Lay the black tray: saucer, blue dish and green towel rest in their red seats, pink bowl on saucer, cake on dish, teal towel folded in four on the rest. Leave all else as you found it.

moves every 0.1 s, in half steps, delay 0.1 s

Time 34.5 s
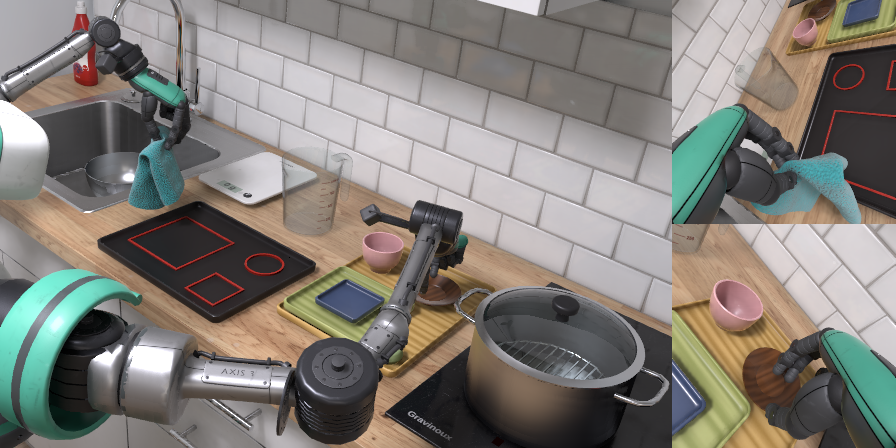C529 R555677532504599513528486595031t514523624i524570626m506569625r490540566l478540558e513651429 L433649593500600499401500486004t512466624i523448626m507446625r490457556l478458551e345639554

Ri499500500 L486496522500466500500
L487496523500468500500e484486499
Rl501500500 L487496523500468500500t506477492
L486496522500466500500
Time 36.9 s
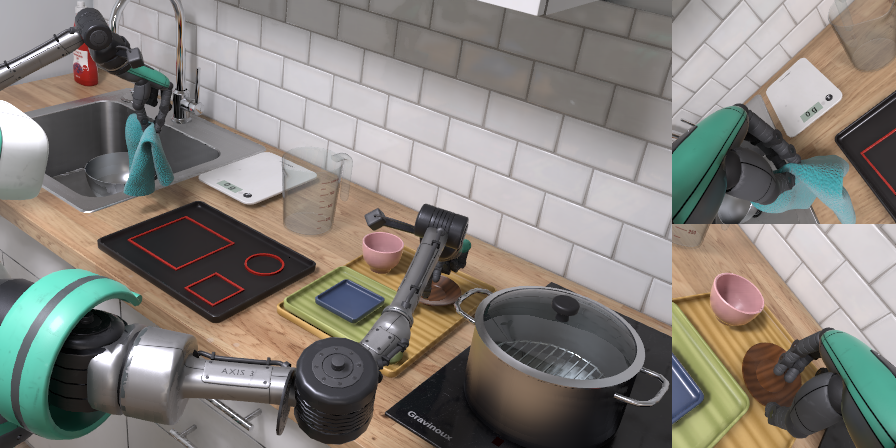C529 R556677531504599513527486595031t515524624i523570626m506569625r490540566l479539559e513651428 L426647605500600500429500430002t509466624i524451625m505446625r490457556l478458551e340635554

Li497510496
hold
hold
hold
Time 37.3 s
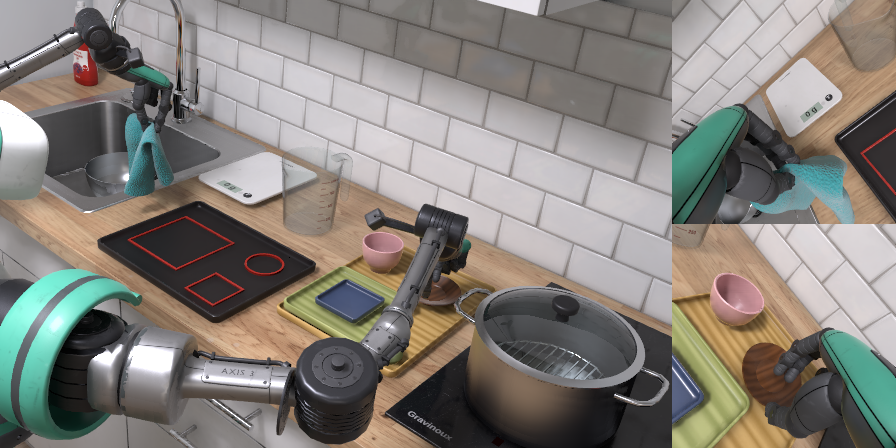C529 R556677531504599513527486595031t515524624i523570626m506569625r490540566l479539559e513651428 L426647605500600500428500430002t509466624i523451625m505446625r490457556l478458551e340635554

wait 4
R501518497
R502538496
R502546496
R501536497
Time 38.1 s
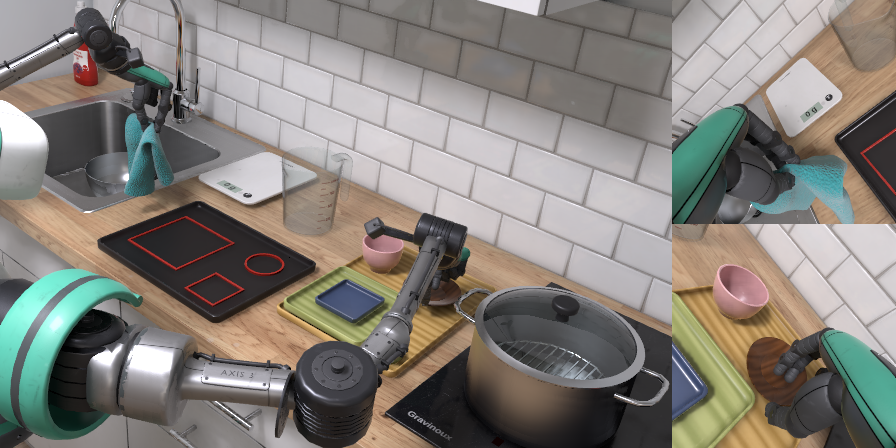C529 R556683531504599513527486595031t515524624i523570626m506569625r490540566l479539559e513652427 L426647605500600500429500430002t509466624i523451625m505446625r490457556l478458551e340635554

R499520498
hold
hold
hold
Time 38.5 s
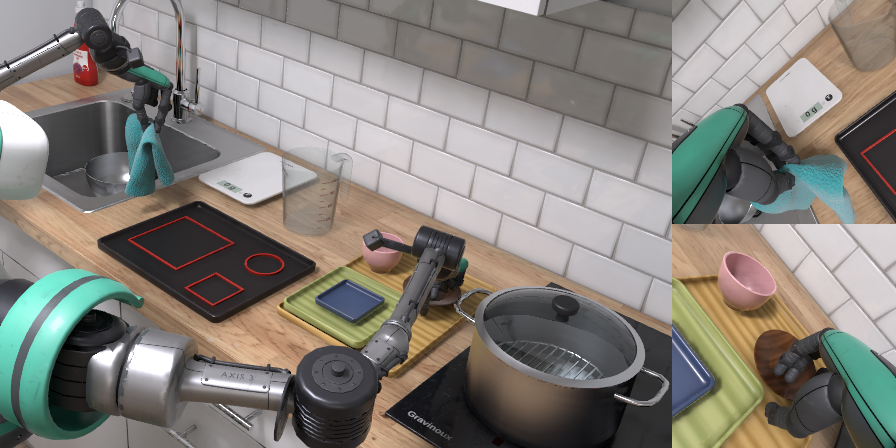C529 R556686531504599513527486595031t515524624i523570626m506569625r490540566l479539559e513653427 L426647605500600500429500430002t509466624i523451625m505446625r490457556l478458551e340635554

hold
hold
R500502500
R500504500
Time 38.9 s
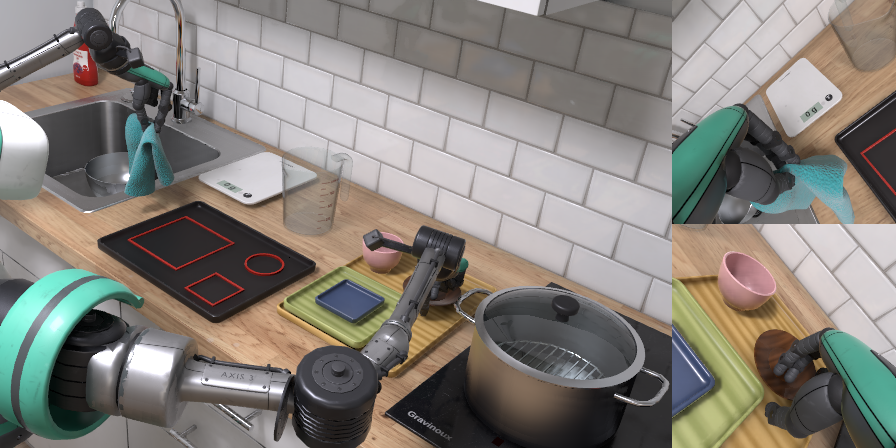C529 R556686531504599513527486595031t515524624i523570626m506569625r490540566l479539559e513653427 L426647605500600500429500430002t509466624i523451625m505446625r490457556l478458551e340635554

R500508500
R500510500
R500498500
hold
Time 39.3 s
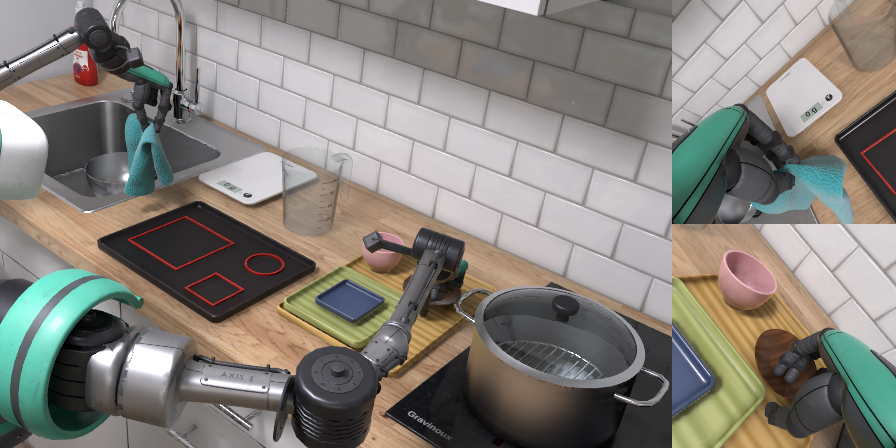C529 R556687531504599513527486595031t515524624i523570626m506569625r490540566l479539559e513653427 L426647605500600500429500430002t509466624i523451625m505446625r490457556l478458551e340635554

Ri500499499
hold
hold
R499500498
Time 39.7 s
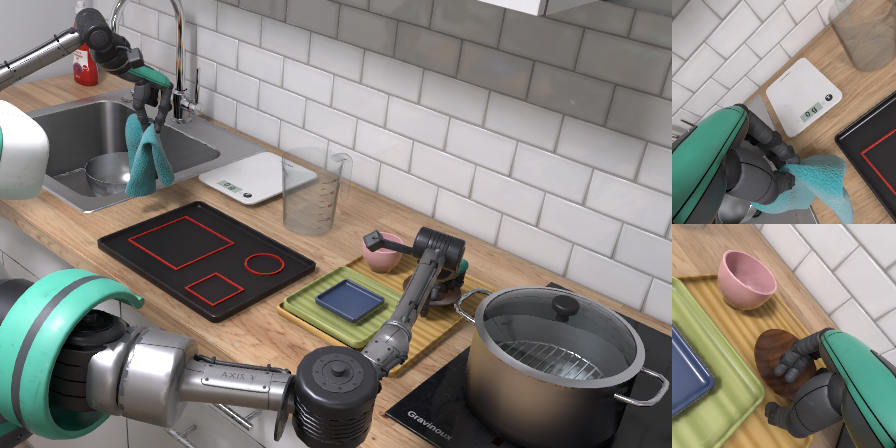C529 R556687531504599513527486595030t515524624i523569625m506569625r490540566l479539559e513653427 L426647605500600500429500430002t509466624i523451625m505446625r490457556l478458551e340635554

hold
Rt500504500i500497500m500496500
Rm500495500
Rt500504500
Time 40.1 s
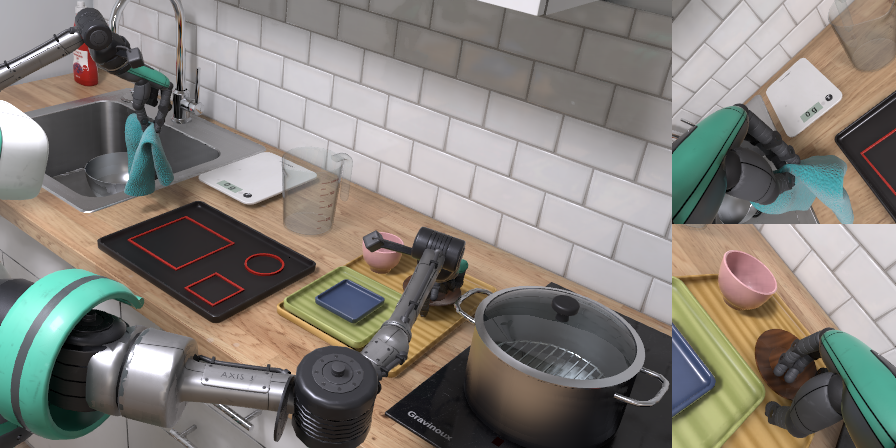C529 R556687531504599513527486595026t515527624i523567625m506567625r490540566l479539559e513653427 L426647605500600500429500430002t509466624i523451625m505446625r490457556l478458551e340635554

Rt500504500i500497500m500495500
Rt500504500i500497500m500495500
Rt500504500i500497500m500495500
Rt500504500i500497500m500495500
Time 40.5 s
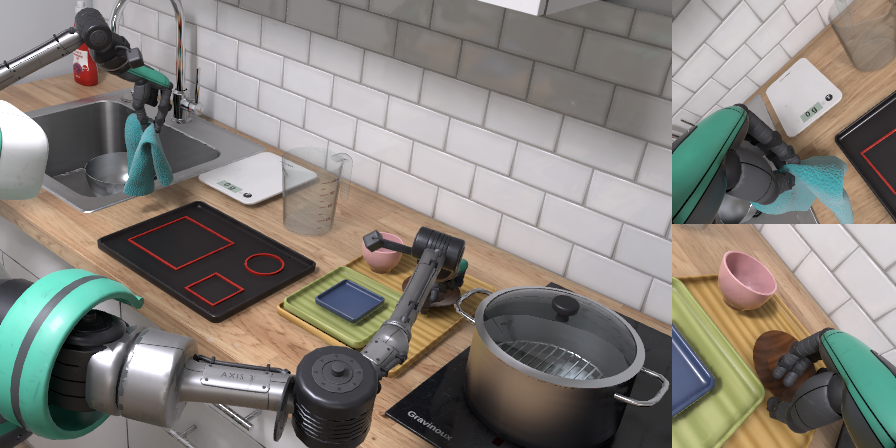C529 R556686531504599513527486595017t515531625i523563625m506562626r490540566l479539559e513653427 L426647605500600500429500430002t509466624i523451625m505446625r490457556l478458551e340635554

Rt500499500i500497501m500500499
Ri500496501m500501500
Rt500504499i500500499m500497499
Rt500509498i500498499m500495499r500500499l500500499
Rr500501498l500500498
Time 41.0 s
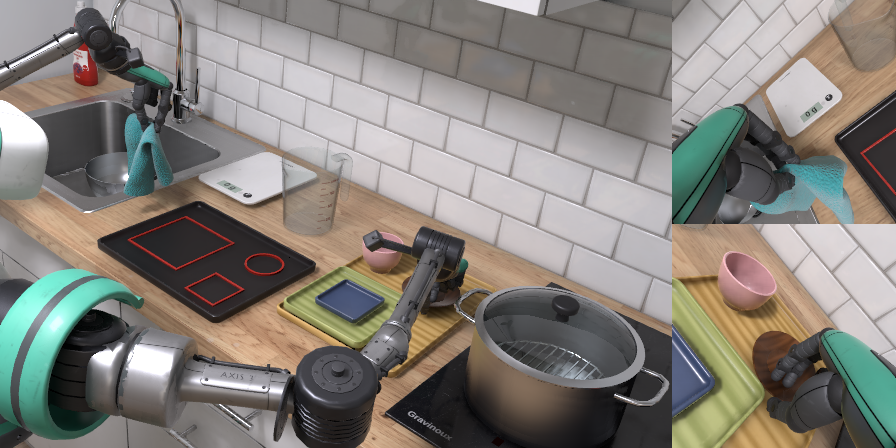C529 R556686531504599513527486595016t515531624i524562625m506561625r490540566l479539559e513653427 L426647605500600500429500430002t509466624i523451625m505446625r490457556l478458551e340635554

Ri500497499r500500497
Rt501509498i499496499m500495498l500500498
Rt501510497m500494498r500500497l500501498
Rt501511497i499496499m499493498l500501498
Rt501512497m499493498r500501498l500501498
Rt501513496i500496498m499493497r500501498
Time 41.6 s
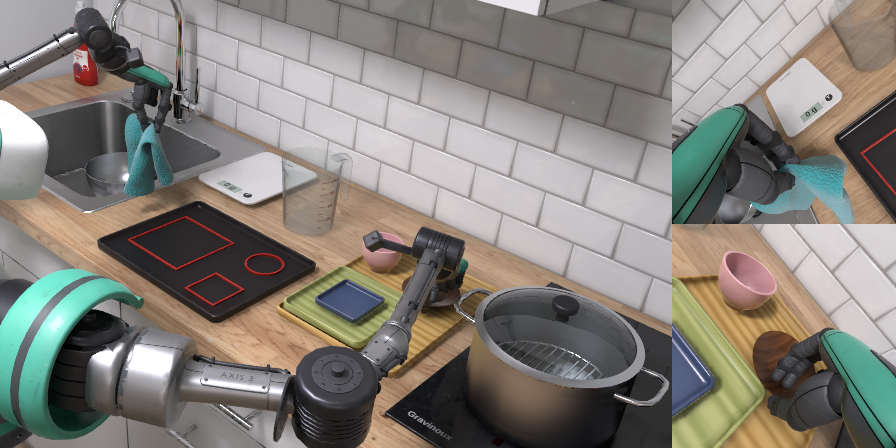C529 R556686531504599513527486595013t515532624i523560625m506560625r490541561l478541555e513653427 L426647605500600500429500430002t509466624i523451625m505446625r490457556l478458551e340635554

Rt501515495i500496498m500492497l500500498
hold
Rt501517494i499496499r500501498
R500500500t501518494i499495499m499491497l500501499
R500490500
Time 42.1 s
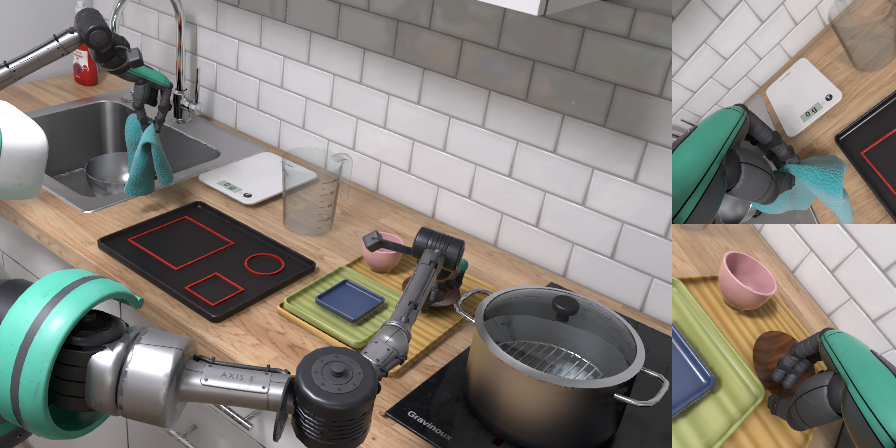C529 R556686531505599514527486595012t515533624i523560624m507560625r490542558l478541553e513653426 L426647605500600500429500430002t509466624i523451625m505446625r490457556l478458551e340635554

R500480500t501520493m499490496r499501498l500501499
R500474500i499494498m499489495l501500499
R500472500
R499472498
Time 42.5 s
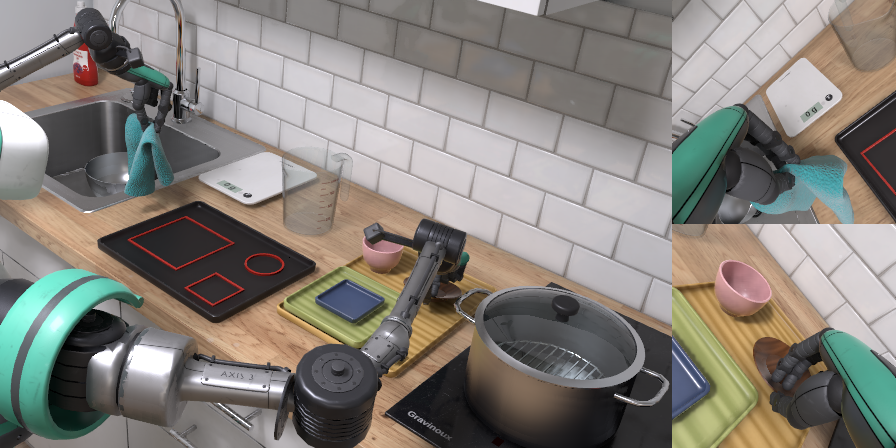C529 R556681531504599514527486595004t515539623i523559624m506557624r490543557l478541552e513652427 L426647605500600500429500430002t509466624i523451625m505446625r490457556l478458551e340635554

R500472500t502514495i499493498l500500499
R500464500
R498454501
R491440501502500499500t501512495i500493498m500492497r500501499
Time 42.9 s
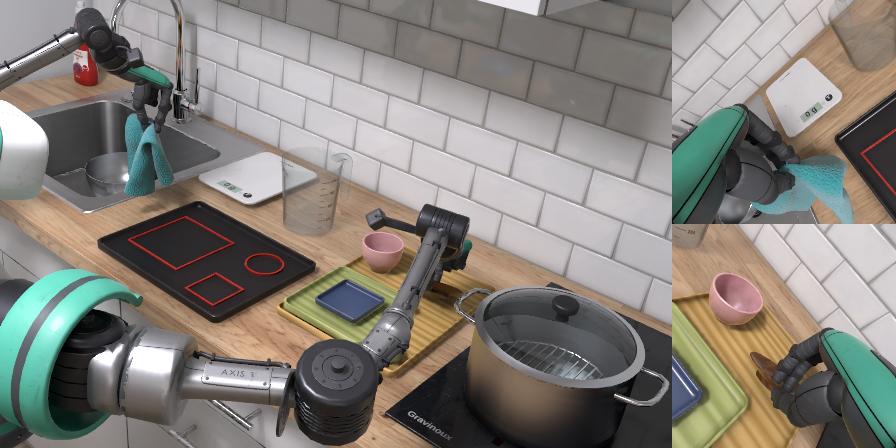C529 R556675531504599513527486595000t516541622i522558624m505555623r490543557l478541551e513651429 L426647605500600500429500430002t509466624i523451625m505446625r490457556l478458551e340635554

R479434505503502498500
R448448509509506496500
R416468516514510493500t499511496i499492497m500492496
R397488519518512490500
